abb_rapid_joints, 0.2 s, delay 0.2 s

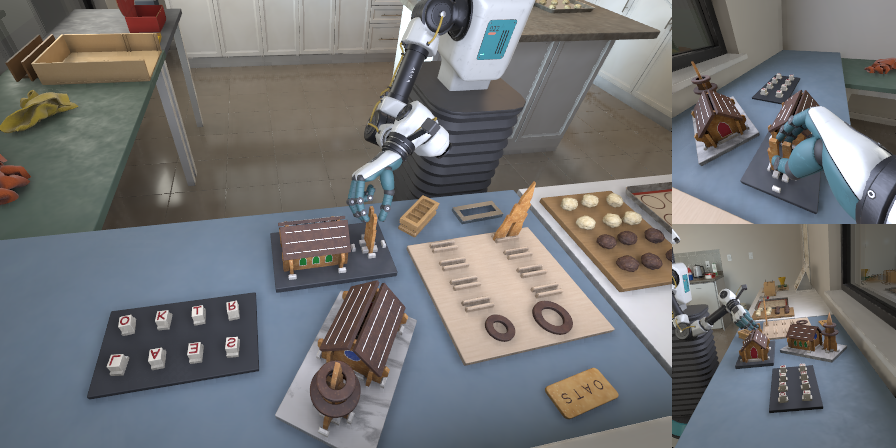R joints 24 26 102 -17 -84 96, 552 -476 111, 63 -7 -77, 2 -99 11, 22, tips 15 28 125, 24 65 125, 6 65 125, -10 40 66, -21 39 60. Torso joints 304. Base. Camera 1072 -681 624, -69 17 -70, 20 98 4
MoveAbsJ [23.7,26.0,102.1,-16.7,-84.1,95.7], vmax, fine, tool0;
g_MoveTo 22.0;
Set_thumb [15.1,28.3,124.6];
Set_index [23.6,65.4,125.0];
Set_middle [6.4,65.1,125.0];
Set_ring [-9.6,40.1,66.4];
Set_little [-21.1,39.1,59.7];
Set_torso [304.1];
Set_base [0.0,0.0,0.0];

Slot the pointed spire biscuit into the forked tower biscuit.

MoveAbsJ [26.7,26.3,103.6,-16.0,-87.8,93.3], vmax, fine, tool0;
Set_thumb [15.1,28.4,124.6];
Set_index [22.9,65.1,125.0];
Set_middle [6.3,64.9,124.8];
Set_ring [-9.6,40.1,66.5];
Set_little [-20.9,39.1,59.9];
Set_base [0.0,-0.2,0.0];
